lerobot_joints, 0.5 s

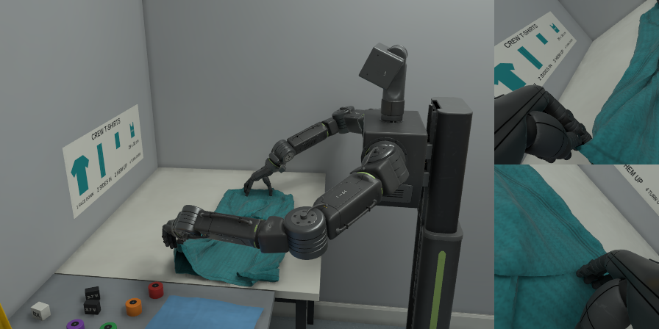R joints 65 69 -87 109 47 -44 47, 518 -292 12, 2 0 -100, 98 18 2, 81, tips 13 -6 103, 18 88 105, 3 88 105, -11 89 103, -23 86 87. L joints 63 57 -64 73 117 -46 -54, 624 294 99, 21 -23 -95, -62 72 -31, 0, tips 11 -45 101, 18 -38 104, 2 -43 108, -11 -38 102, -23 -40 92. Torso joints 653. Base. Camera 143 1424 775, 22 -91 -34, -97 -23 -3
{"right_j1.pos": 65.3, "right_j2.pos": 69.2, "right_j3.pos": -87.3, "right_j4.pos": 109.1, "right_j5.pos": 46.5, "right_j6.pos": -43.6, "right_j7.pos": 46.8, "right_grip.pos": 100, "right_thumb_x.pos": 13.1, "right_thumb_y.pos": -6.5, "right_thumb_z.pos": 103.2, "right_index_x.pos": 17.8, "right_index_y.pos": 87.8, "right_index_z.pos": 104.7, "right_middle_x.pos": 3.0, "right_middle_y.pos": 88.0, "right_middle_z.pos": 104.8, "right_ring_x.pos": -10.7, "right_ring_y.pos": 88.5, "right_ring_z.pos": 102.6, "right_little_x.pos": -23.2, "right_little_y.pos": 85.6, "right_little_z.pos": 87.0, "left_j1.pos": 62.7, "left_j2.pos": 56.6, "left_j3.pos": -64.5, "left_j4.pos": 73.0, "left_j5.pos": 116.6, "left_j6.pos": -46.3, "left_j7.pos": -53.7, "left_grip.pos": 0, "left_thumb_x.pos": 10.7, "left_thumb_y.pos": -45.0, "left_thumb_z.pos": 100.9, "left_index_x.pos": 18.1, "left_index_y.pos": -38.2, "left_index_z.pos": 104.2, "left_middle_x.pos": 1.7, "left_middle_y.pos": -42.7, "left_middle_z.pos": 107.6, "left_ring_x.pos": -10.6, "left_ring_y.pos": -38.3, "left_ring_z.pos": 102.1, "left_little_x.pos": -23.4, "left_little_y.pos": -40.2, "left_little_z.pos": 91.7, "t1.pos": 652.7, "forward.pos": 0.0, "left.pos": 0.0, "turn_left.pos": 0.0}

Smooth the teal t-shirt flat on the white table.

{"right_j1.pos": 65.1, "right_j2.pos": 69.1, "right_j3.pos": -87.3, "right_j4.pos": 108.9, "right_j5.pos": 46.4, "right_j6.pos": -43.5, "right_j7.pos": 46.9, "right_grip.pos": 99, "right_thumb_x.pos": 13.7, "right_thumb_y.pos": -4.8, "right_thumb_z.pos": 103.9, "right_index_x.pos": 17.7, "right_index_y.pos": 87.1, "right_index_z.pos": 104.6, "right_middle_x.pos": 3.3, "right_middle_y.pos": 87.8, "right_middle_z.pos": 105.4, "right_ring_x.pos": -10.6, "right_ring_y.pos": 88.5, "right_ring_z.pos": 102.6, "right_little_x.pos": -23.4, "right_little_y.pos": 87.0, "right_little_z.pos": 86.7, "left_j1.pos": 55.5, "left_j2.pos": 62.0, "left_j3.pos": -60.4, "left_j4.pos": 77.2, "left_j5.pos": 129.2, "left_j6.pos": -54.2, "left_j7.pos": -71.2, "left_grip.pos": 1, "left_thumb_x.pos": 16.8, "left_thumb_y.pos": -66.9, "left_thumb_z.pos": 86.5, "left_index_x.pos": 15.3, "left_index_y.pos": -22.1, "left_index_z.pos": 94.8, "left_middle_x.pos": 4.7, "left_middle_y.pos": -28.4, "left_middle_z.pos": 99.7, "left_ring_x.pos": -10.6, "left_ring_y.pos": -39.0, "left_ring_z.pos": 102.1, "left_little_x.pos": -23.3, "left_little_y.pos": -40.4, "left_little_z.pos": 91.7, "t1.pos": 652.8, "forward.pos": 0.0, "left.pos": 0.0, "turn_left.pos": 0.0}
